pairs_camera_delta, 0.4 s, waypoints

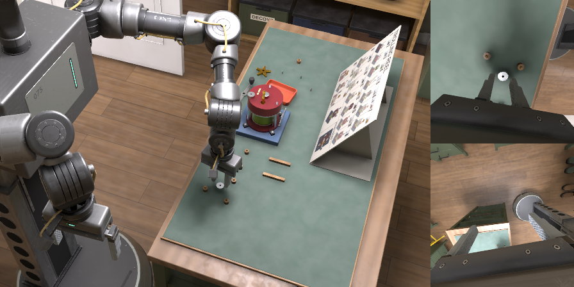R -247 194 1096, -2 66 76, -96 -22 17, 110. L 17 109 1710, -1 65 76, -86 -39 32, 33. Base. Camera 1418, 2 -65 -76

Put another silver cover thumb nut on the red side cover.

R: position x=+0 y=+0 z=+0 | L: position x=+0 y=+18 z=+21 | base forward=+0 left=+0 turn_left=+0.0
